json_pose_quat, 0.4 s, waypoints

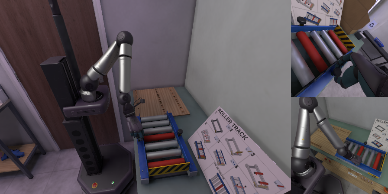R 338 -270 107, 0 1 -100, 40 -92 -1, 23, tips 14 26 124, 27 62 125, 12 65 125, -9 41 57, -21 40 52. Base. Camera 325 -833 745, 9 83 -55, 99 -13 -3
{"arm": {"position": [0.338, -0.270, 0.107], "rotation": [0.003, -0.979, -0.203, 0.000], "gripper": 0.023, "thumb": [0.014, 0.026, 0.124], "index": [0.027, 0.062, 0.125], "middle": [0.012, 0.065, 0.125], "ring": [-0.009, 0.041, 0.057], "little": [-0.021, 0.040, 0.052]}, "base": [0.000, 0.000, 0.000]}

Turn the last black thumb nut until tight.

{"arm": {"position": [0.338, -0.268, 0.109], "rotation": [-0.001, -0.996, 0.087, 0.004], "gripper": 0.001, "thumb": [0.016, 0.033, 0.123], "index": [0.025, 0.059, 0.125], "middle": [0.009, 0.060, 0.124], "ring": [-0.009, 0.042, 0.057], "little": [-0.021, 0.040, 0.051]}}
